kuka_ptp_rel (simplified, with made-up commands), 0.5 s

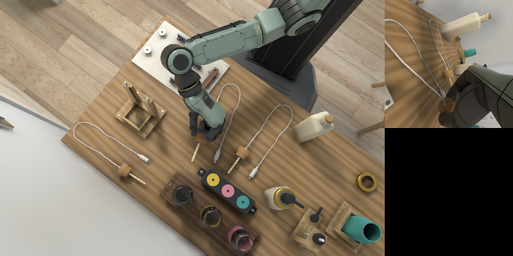R joints 39 4 93 52 -100 -137, 502 -120 58, 58 7 -81, -7 100 4, 18, tips 18 30 149, 21 80 150, 8 53 82, -13 48 73. Torso joints 736. Camera 669 -71 1032, -17 -9 -98, -46 89 0

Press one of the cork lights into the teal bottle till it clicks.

PTP_REL {A1 1.72, A2 1.13, A3 8.69, A4 6.01, A5 -5.43, A6 14.48}
GRIP(2.8)
SET_thumb({thumb_x 1.2, thumb_y 0.8, thumb_z -0.2})
SET_middle({middle_x 0.1, middle_y 1.1, middle_z -4.2})
SET_ring({ring_x 0.0, ring_y 1.6, ring_z -3.9})
